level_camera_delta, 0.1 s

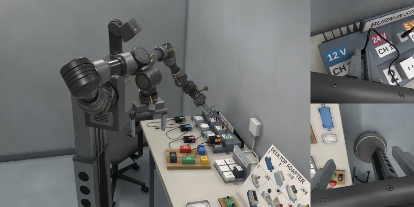R -18 677 1179, 0 100 0, -93 0 -37, 110. L 377 1086 2159, 66 70 -28, -38 0 -92, 8. Base. Camera 1179, 1 43 90, 100 -1 0

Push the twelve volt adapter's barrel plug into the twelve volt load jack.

R500500500 L500499500500500500514 B500500500
